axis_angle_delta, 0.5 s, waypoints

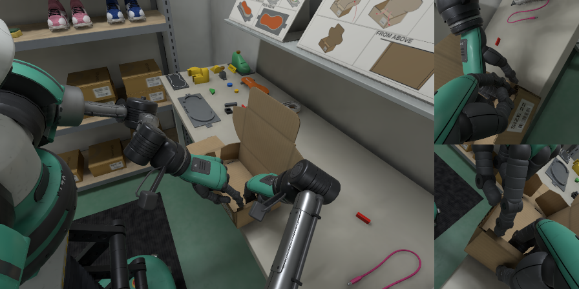R 503 -96 880, -1 -2 -100, -16 99 -2, 6, tips 16 42 123, 21 62 125, 4 62 125, -13 61 121, -28 62 109. L 412 -50 924, 16 12 -98, -90 43 -9, 0, tips 32 -78 94, 31 -106 122, 5 -40 64, -10 -37 59, -22 -38 54. Base. Camera 305 -367 1371, 27 72 -64, 92 -38 -4

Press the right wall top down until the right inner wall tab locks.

right position: 0.1 0.0 -0.1; rotation: -0.66 -0.47 -0.59 0.2; gripper: 0.0; thumb: 0.0 0.7 -0.2; index: 0.0 -0.5 -0.2; middle: 0.0 -0.1 0.0; ring: 0.0 -0.1 0.0; little: 0.1 0.0 0.0
left position: -1.2 0.5 1.8; rotation: 0.53 0.64 -0.55 4.1; thumb: 0.0 0.0 0.0; index: -0.2 0.6 0.2; middle: 0.0 0.0 0.0; ring: 0.0 0.0 0.0; little: 0.0 0.0 0.1
base: 0.0 0.0 0.0
